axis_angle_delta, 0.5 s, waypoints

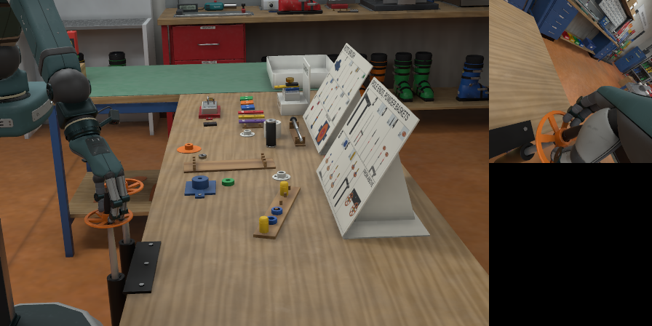R 419 -562 159, -3 -3 -100, 57 -82 0, 40, tips 15 19 124, 24 74 125, 6 75 125. Base. Camera 644 -1673 631, 2 94 -33, 100 -3 -2

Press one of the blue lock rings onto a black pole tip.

position: 0.0 0.0 0.2; rotation: 0.51 -0.65 0.56 0.1; gripper: 4.0; thumb: 0.0 -0.1 0.0; index: 0.0 0.0 0.0
base: 0.0 0.0 0.0
